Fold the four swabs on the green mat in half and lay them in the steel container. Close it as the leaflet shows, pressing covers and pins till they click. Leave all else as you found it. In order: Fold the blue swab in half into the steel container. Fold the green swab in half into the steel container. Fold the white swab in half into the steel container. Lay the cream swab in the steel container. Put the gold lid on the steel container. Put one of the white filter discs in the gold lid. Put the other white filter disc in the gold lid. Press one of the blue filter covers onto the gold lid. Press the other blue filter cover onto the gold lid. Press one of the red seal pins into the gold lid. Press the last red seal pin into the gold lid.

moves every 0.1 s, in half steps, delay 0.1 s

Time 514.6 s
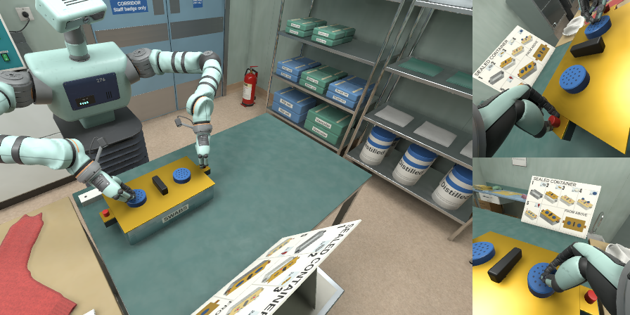C540 R432642371543582537560505420000t515533602i514544603m505538553e326598375 L479647410500600497474502596000t496467600i516459603m506462553e478593507

L508508510t518483496i502515492
L507504509504500499500t518484496i502514493
L507500509
Lt518485497i502514493
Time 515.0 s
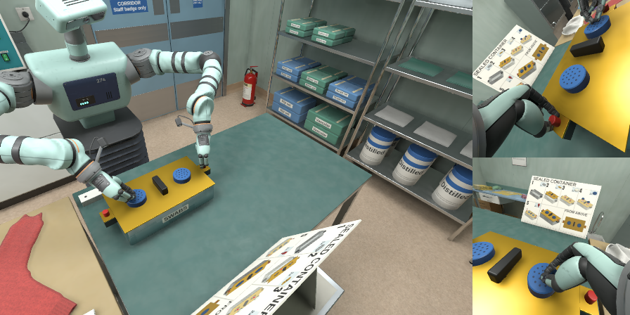C540 R433642371543582538560505420000t515533603i514544603m505538553e326598375 L479647411500600499474501597000t496467600i515458604m506462553e478593507

L507500507
Lt517485496
hold
Li503514493
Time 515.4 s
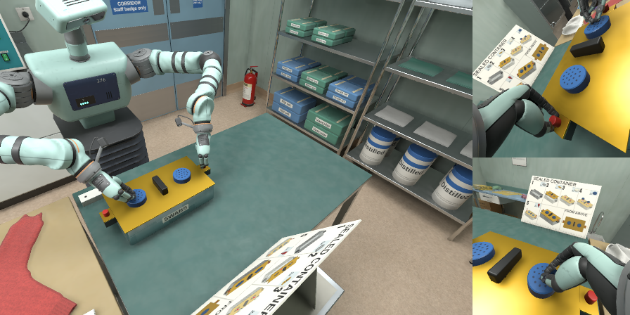C540 R433642371543582538560505420000t515533603i514544603m505538553e325598375 L479647410500600499474501597000t497468601i514458604m506462553e478592507

Lt517484496
hold
hold
L505500509
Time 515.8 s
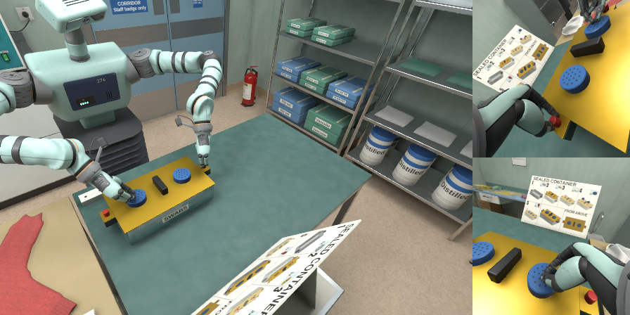C540 R433642371543582538560505420000t515533603i514544603m505538553e325598375 L479646410500600499474501597000t498468601i514458604m506462553e478592507

L503498507
R501504504 L501498504
L500496502
R501502504
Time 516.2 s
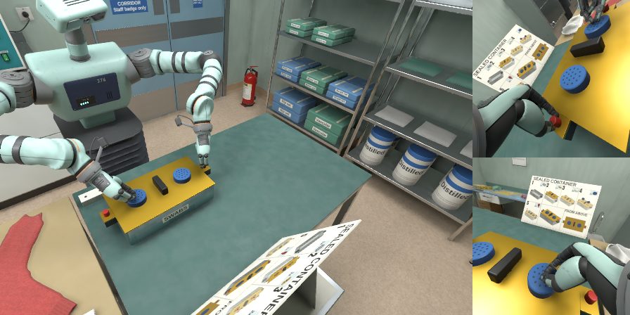C540 R433642371543582537560505420000t515533602i514544603m505538553e325598375 L479646410500600499474501597000t498468602i514458604m506462553e478592507

hold
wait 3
Rt499498501i500504502m500500501 Lt508492499i501507497
Rt498481505i498520505m500498503 Lt500499500i500501500
Rt498464503i498536503m500499505 Lt500502500i500499500
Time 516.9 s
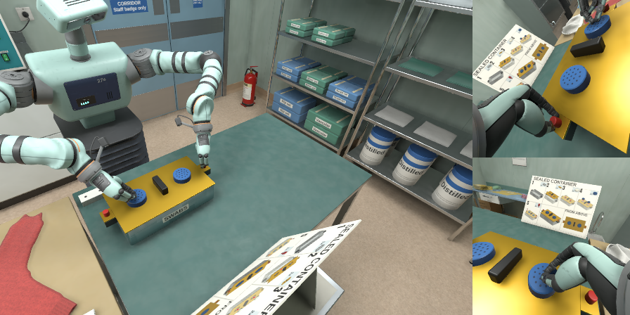C540 R433642372543582537560505420000t514533602i514545603m505538553e325598375 L479646410500600500474500597000t498469602i514458604m506462553e478592507

Rt498459500i498543500m500499505 Lt501502500i500498500
Rt499462494i499545495m500500504 Lt502502500i500498499
Rt500482496i500539490m500500505 Lt502503500i499498499
Rt500493498i500516494m500500504 Lt509509502i499490500m500501503
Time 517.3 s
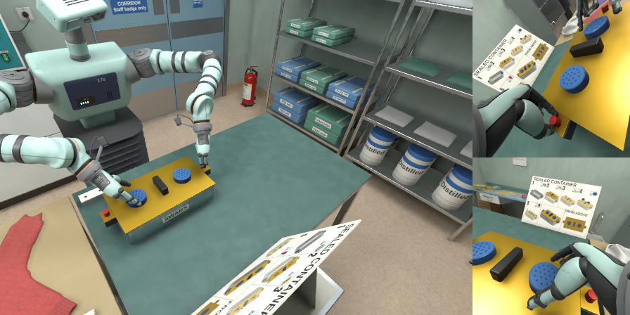C540 R433643372543582537560505420059t513491604i513588604m505537559e325598375 L479646411500600500474500597001t496472601i514455604m506462553e478592507

Ri500499501 Lt514515503i498480501m500502504
Rt500501501i500494503 Lt516522502i499478501m500501506
Ri500495502 Lt515523500i500479501m500500503
Lt505518500i500482501m500499505
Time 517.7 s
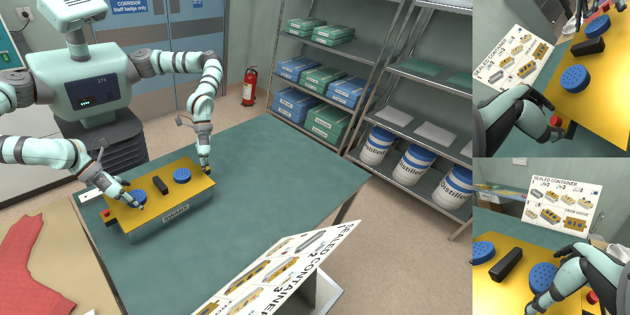C540 R433643372543582537560505420063t513488603i513592603m505537562e325598375 L479646411500600500474500597026t510489604i513436605m506464558e478592507

Lt500515500i500482500
Lt498512499i500484498m500500504
hold
hold
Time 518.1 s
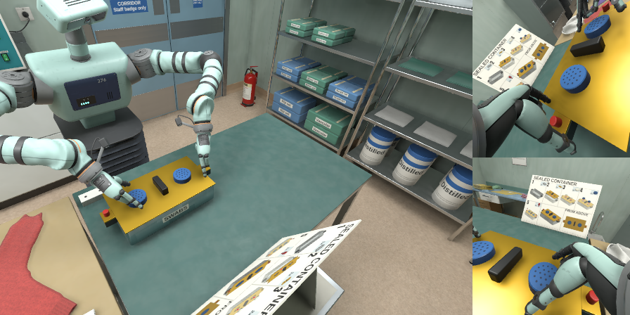C540 R433643372543582537560505420061t513489603i513587604m505537562e325598375 L479646410500600500474500597056t513508604i513414605m506463562e478592507

hold
hold
hold
hold
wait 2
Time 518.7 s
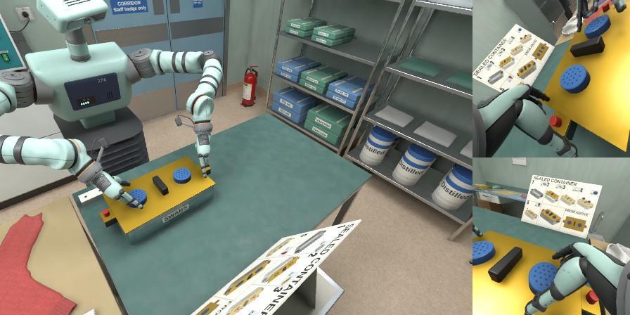C540 R433643372543582537560505420060t513489603i513587604m505537562e325598375 L479646411500600500474500597060t513510603i513411604m506464563e478592507

hold
R498494502
R498486502
R498474500
R496464499
R492458501
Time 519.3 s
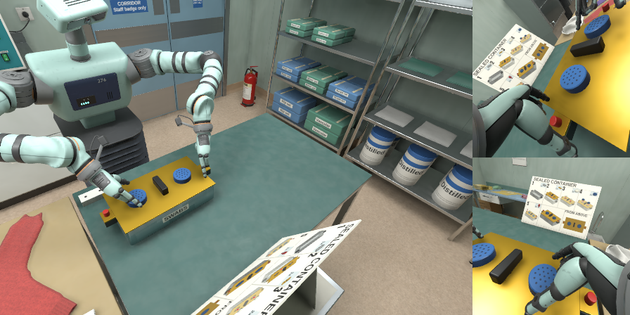C540 R433640371543582537560505420060t513489603i513587604m505537562e325597375 L479646411500600500474500597060t513510603i513411604m506464563e478592507

R486454498
R476456496 L498492502
R465464494498500502500 L498482502
R456470494495498503500 L498472502
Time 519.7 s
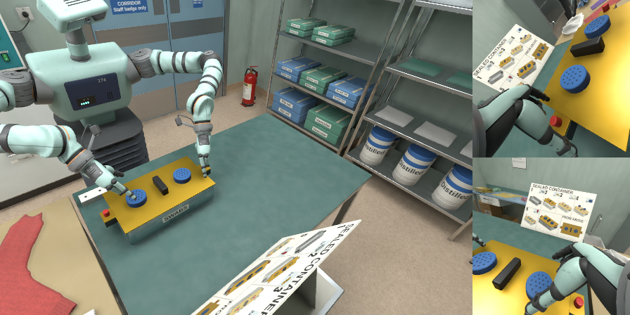C540 R430631370543582537560505420061t513489603i513587604m505537562e322592375 L479646411500600500474500597060t513510603i513411604m506464563e478592507

R451474491495498503500 L498462502
R447478491495500503500 L499452506
R447478491 L502446514
R447478491497500504500 L503448527500496500500
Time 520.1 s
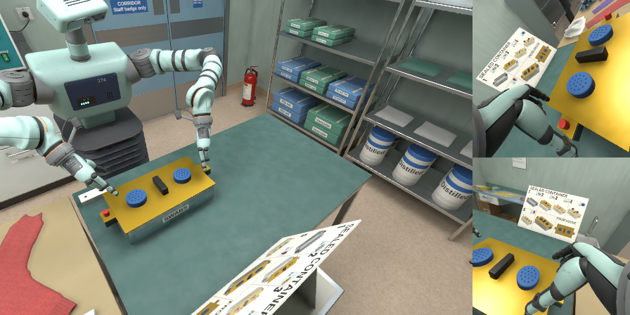C540 R420626368541584534560503420061t513489603i513587604m505537562e312588376 L479638411500600500474500597060t513511603i513411604m506464563e478588508

R446478493497500504500 L507456542500494500500
R448478493495498503500 L509460550500494500500
R449478491495498503500 L513464555502492500500
R447478491497500504500 L513464555502492500500
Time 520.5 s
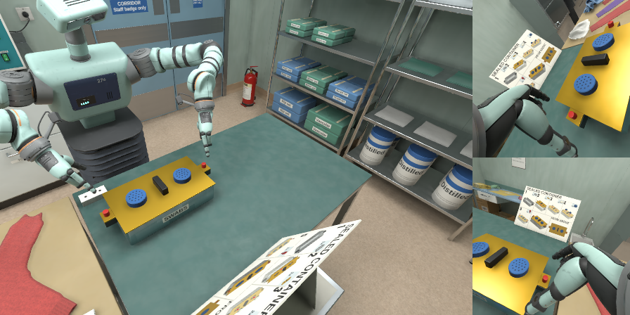C540 R408622366539586532560502420061t513489603i513587604m505537562e302585378 L481629419500600499470501596060t513511603i513411604m506464563e478584516

R447478491497500504500 L511464555500494500500
R447478491495500503500 L511464555500494500500
R449478491495500503500 L513464555502492500500
R449478491 L513464555502492500500
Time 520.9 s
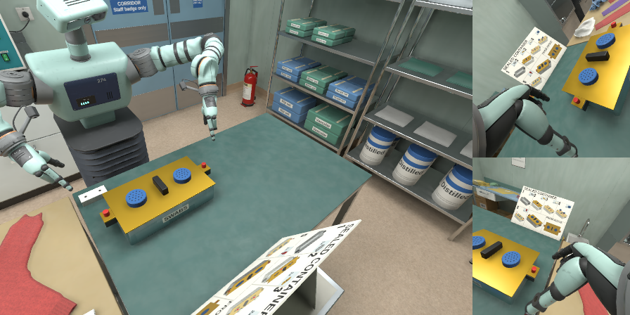C540 R396617363537588529560501420061t513489603i513587604m505537562e291583381 L484621431500600499465501594060t513511603i513411604m506464563e478580528

R447478491497500504500 L511464555500492500500
R451480491495500503500 L509466550500494500500
R459482493 L509472544502494500500
R468486495500498502500 L508478534
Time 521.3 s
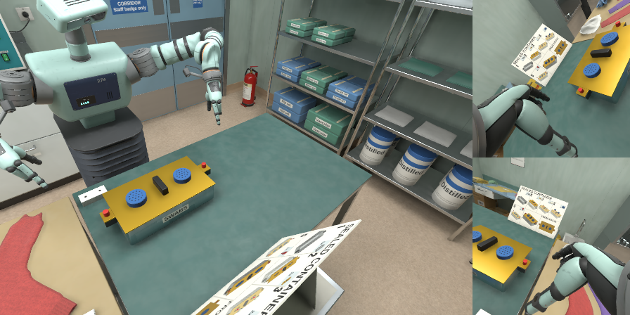C540 R385613361536589527560500420061t513489603i513587604m505537562e282582386 L487614443500600500460501592060t513511603i513411604m506464563e476578538

R476490496 L506484525500498500500
R484494497498500502500 L503488517500498500500
R494496501
hold
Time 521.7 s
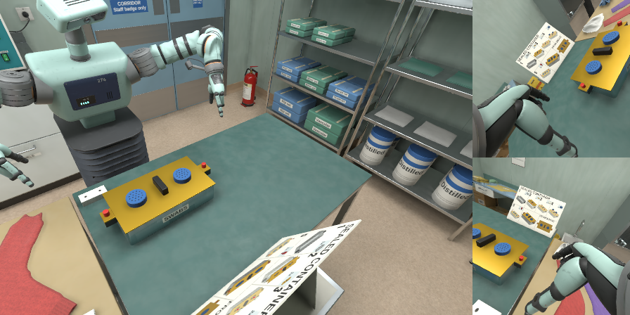C540 R379611360535590526561500421061t513489603i513587604m505537562e279581388 L488610448500600500458500591060t513511603i513411604m506464563e474577543

hold
hold
hold
hold
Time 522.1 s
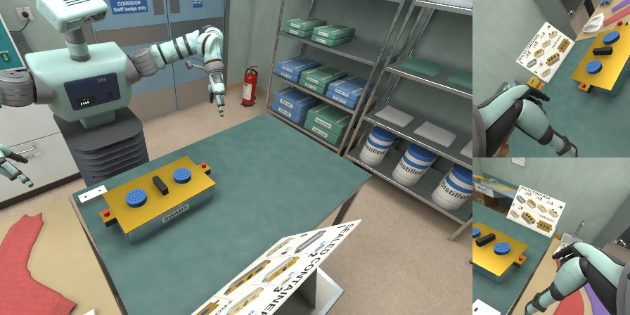C540 R379611360534590526561500421061t513489603i513587604m505537562e279581388 L488610448500600500458500591060t513511603i513411604m506464563e474577543

hold
hold
hold
hold
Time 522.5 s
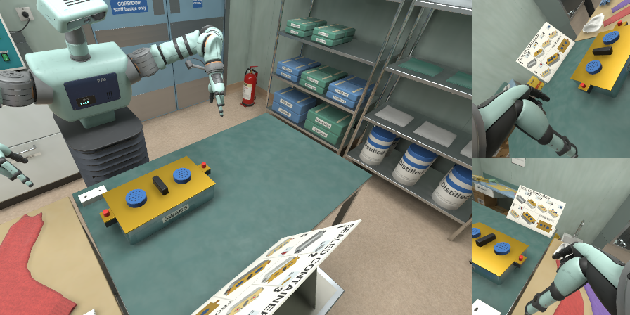C540 R379611360534590526561500421061t513489603i513587604m505537562e279581388 L488610448500600500458500591060t513511603i513411604m506464563e474577543

hold
hold
hold
hold
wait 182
done
